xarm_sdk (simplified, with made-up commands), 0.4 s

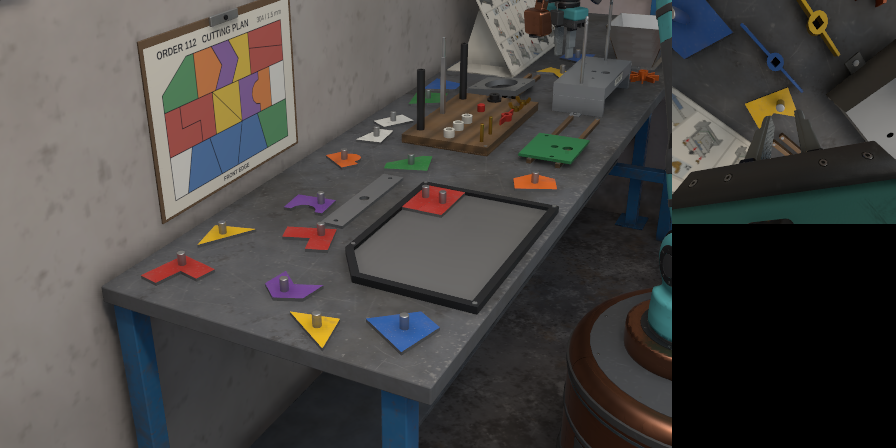R 432 -708 845, 0 1 -100, -76 65 1, 30. Base. Camera 188 1612 1465, 33 -84 -44, -94 -35 -4
arm.set_servo_cartesian([432.2, -708.1, 845.4, 179.7, 0.5, -130.3])
arm.set_gripper_position(230)
base.move(0.0, 0.0, 0.0)

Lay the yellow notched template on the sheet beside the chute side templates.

arm.set_servo_cartesian([430.3, -717.4, 839.8, 179.7, 0.2, -130.1])
